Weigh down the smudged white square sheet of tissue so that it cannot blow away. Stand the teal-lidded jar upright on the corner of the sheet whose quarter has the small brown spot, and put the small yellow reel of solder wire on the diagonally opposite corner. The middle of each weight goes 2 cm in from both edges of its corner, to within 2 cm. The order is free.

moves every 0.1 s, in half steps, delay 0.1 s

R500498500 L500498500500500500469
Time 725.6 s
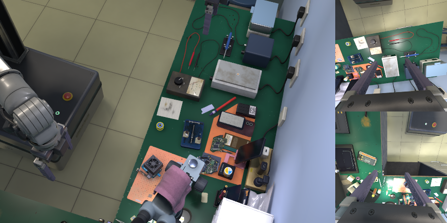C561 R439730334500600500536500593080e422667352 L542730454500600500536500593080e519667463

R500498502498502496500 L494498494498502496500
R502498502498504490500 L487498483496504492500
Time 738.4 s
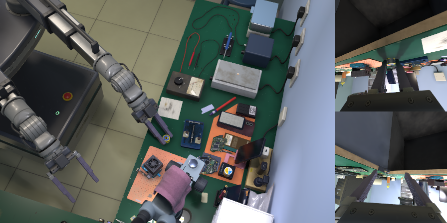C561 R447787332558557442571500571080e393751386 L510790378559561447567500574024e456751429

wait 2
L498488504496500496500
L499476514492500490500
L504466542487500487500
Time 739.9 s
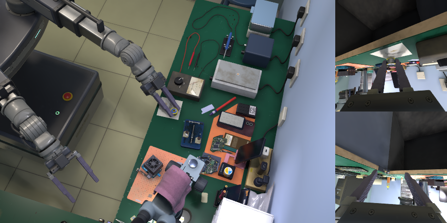C561 R447787332558557442571500571080e393751386 L517789403559560446567500574024e460751452

hold
hold
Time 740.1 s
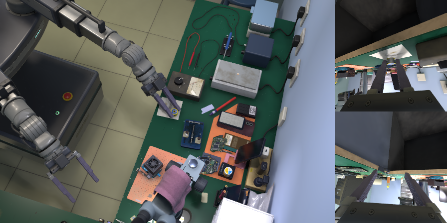C561 R447787332558557442571500571080e393751386 L517789403559561447567500574034e460751452

hold
hold
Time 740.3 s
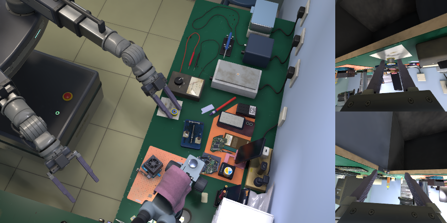C561 R447787332558557442571500571080e393751386 L517789403559561447567500574036e460751452

L500488500496500494500
L500474496491502488500
L501456482485504483500
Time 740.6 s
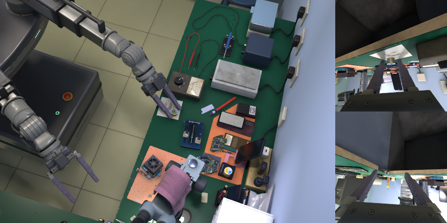C561 R447787332558557442571500571080e393751386 L517788403560559446567500574036e459751452

L504446460481510479500
L510456425483516485500
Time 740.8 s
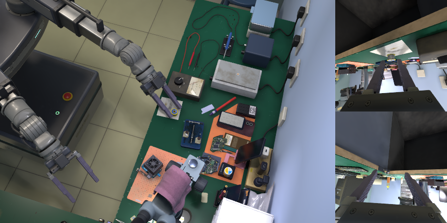C561 R447787332558557442571500571080e393751386 L517784401562552442568500573036e458751452

L517474397492522490513
L520490379496526496500
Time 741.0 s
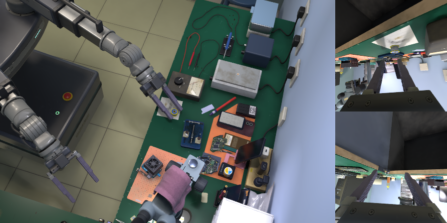C561 R447787332558557442571500571080e393751386 L518780393561546436572500569036e462751447

L518496375498528498500
L518498375500528500500
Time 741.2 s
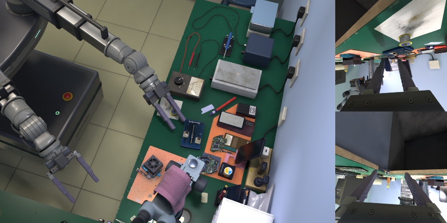C561 R447787332558557442571500571080e393751386 L520780381556545431578500562037e467751439

L520498379500526500500
L521498389500522500500
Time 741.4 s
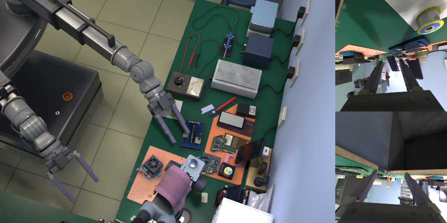C561 R447787332558557442571500571080e393751386 L522780369549546426583499555049e474751430

L519498401500518500500
L516498427500512500500
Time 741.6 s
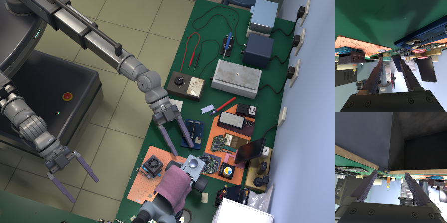C561 R447787332558557442571500571080e393751386 L524780359544546423587499549049e479751422

L514498451500508502500
L507498478
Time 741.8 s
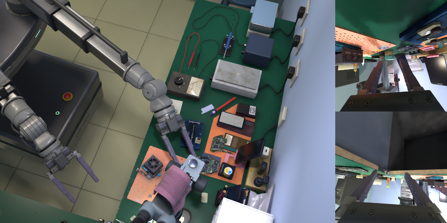C561 R447787332558557442571500571080e393751386 L525780352541546421589499546049e482751417

L504498492
hold
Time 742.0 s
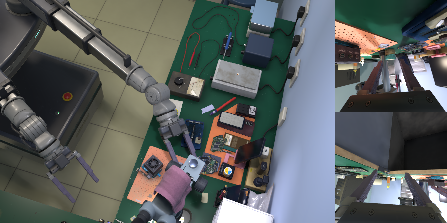C561 R447787332558557442571500571080e393751386 L526780350540546421589500545049e483751416

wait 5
L504506496504500502500
L505516488508500504500
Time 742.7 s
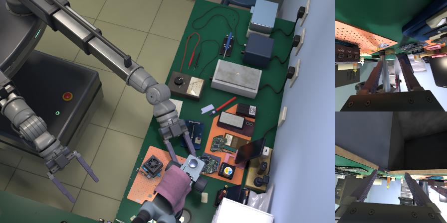C561 R447787332558557442571500571080e393751386 L526780350540546421589500545049e483751416

L507522480512500505500
L507524480512498505500
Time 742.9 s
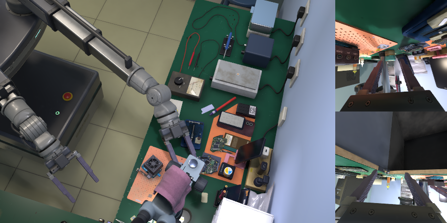C561 R447787332558557442571500571080e393751386 L527782348539549422589500545049e484751413

L507520484510498506500
L507516488508500506500
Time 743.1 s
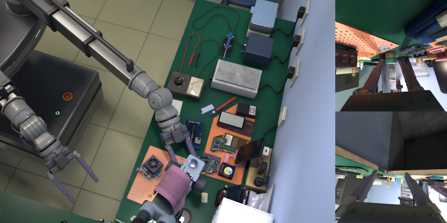C561 R447787332558557442571500571080e393751386 L528785346539553425589500545049e485751410

hold
L502502498
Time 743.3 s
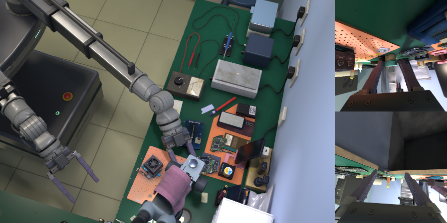C561 R447787332558557442571500571080e393751386 L528786345538556426589500545049e487751408

hold
L500498500500500500478
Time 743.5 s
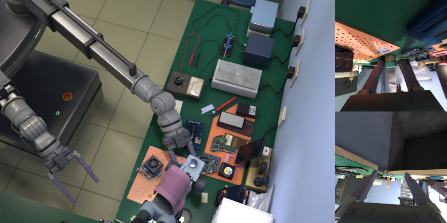C561 R447787332558557442571500571080e393751386 L528787345537556426589500545049e487751408

hold
hold
hold
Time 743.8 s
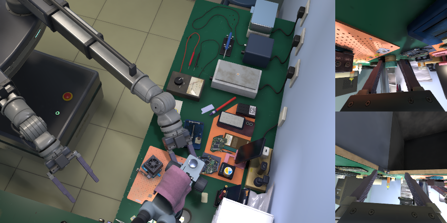C561 R447787332558557442571500571080e393751386 L528787345537556426589500545041e487751408

hold
hold
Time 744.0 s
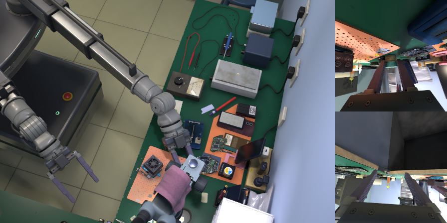C561 R447787332558557442571500571080e393751386 L528787345537556426589500545034e487751408

hold
L500498502500500500491
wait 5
L498486504494498496500
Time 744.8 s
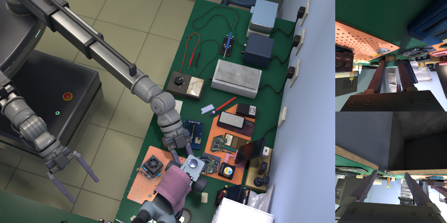C561 R447787332558557442571500571080e393751386 L528787345537556426589500545034e487751408

L495472512488498493500
L488456533479492489500
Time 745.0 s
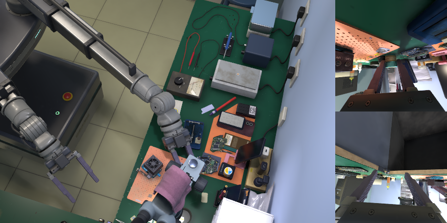C561 R447787332558557442571500571080e393751386 L528785345539553425589500546034e486751410

L481448559477486487500
L472456587481474489500
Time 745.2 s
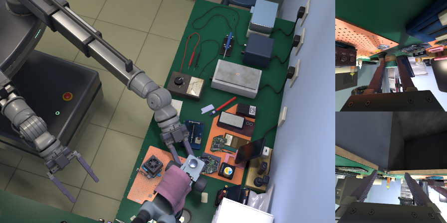C561 R447787332558557442571500571080e393751386 L526780350544546423587500549034e481751416

L469474610490466493500
L466488620496460496500
